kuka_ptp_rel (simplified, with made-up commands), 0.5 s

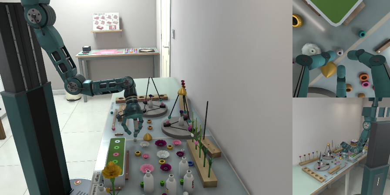R joints -21 13 83 -38 -83 -110, 479 81 51, 0 0 -100, -66 75 0, 29, tips 0 -22 153, 20 11 152, -20 11 153. Torso joints 775. Base. Camera 951 -783 620, -39 85 -36, 91 41 -3

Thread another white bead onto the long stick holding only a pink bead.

PTP_REL {A1 0.10, A2 0.18, A3 -6.83, A4 -0.74, A5 5.31, A6 4.08}
GRIP(28.4)
